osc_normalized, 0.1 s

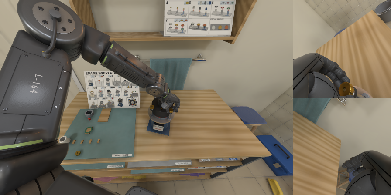R 419 -385 382, 0 0 -100, 100 0 0, 81, tips 13 -10 103, 18 89 104, 3 90 105, -11 90 102, -24 88 86. L 491 7 226, 0 1 -100, -62 78 1, 17, tips 13 -24 104, 20 -54 105, 5 -53 105, -8 -34 55, -18 -33 49. Base. Head 18 42. Camera 133 24 616, 71 23 -67, 31 -95 0

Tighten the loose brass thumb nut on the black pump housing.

[0.000, 0.000, 0.000, 0.000, 0.000, 0.000, -1.00, 0.000, 0.000, 0.000, 0.000, 0.000, 0.000, 0.000, 0.000, 0.000, 0.000, 0.000, 0.000, 0.000, 0.000, 0.000, -0.002, 0.001, -0.003, 0.001, 0.000, -0.125, 0.97, 0.000, 0.000, 0.000, 0.000, 0.000, 0.000, 0.000, 0.000, 0.000, 0.000, 0.000, 0.000, 0.000, 0.000, 0.000, 0.000, 0.000, 0.000, 0.000, 0.000]
